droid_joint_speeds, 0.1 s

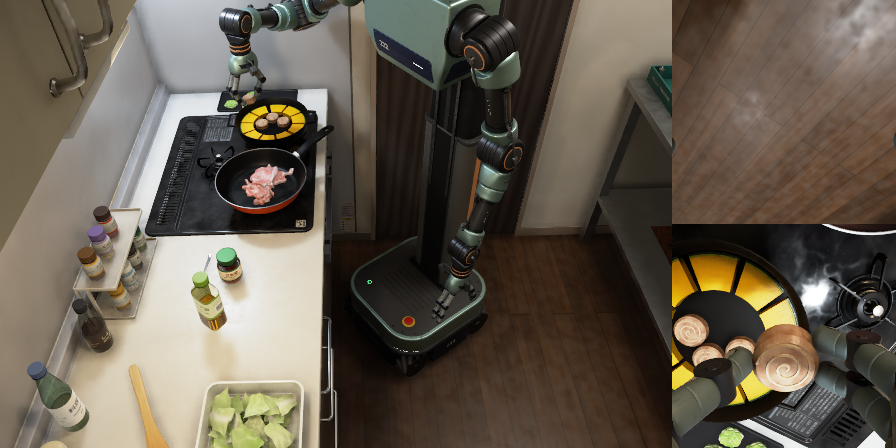R joints 5 55 120 62 -109 26, 402 -382 1081, 2 4 -100, 100 1 2, 34, tips 0 -26 145, 12 24 146, -12 25 146. L joints -17 6 43 0 -20 0, 140 316 555, 10 9 -99, -99 4 -9, 126, tips 0 75 145, 12 -74 147, -12 -74 147. Torso joints 847. Base. Camera 1020 1031 2063, -38 -59 -72, -82 58 -5

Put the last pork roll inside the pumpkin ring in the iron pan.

[0.00, 0.00, 0.00, 0.00, 0.00, 0.00, 0.85, 0.000, 0.000, 0.000, 0.000, 0.000, 0.000, 0.000, 0.000, 0.000, 0.00, 0.00, 0.00, 0.00, 0.00, 0.00, 0.00, 0.000, 0.000, 0.000, 0.000, 0.000, 0.000, 0.000, 0.000, 0.000, 0.000, 0.000, 0.000, 0.00]
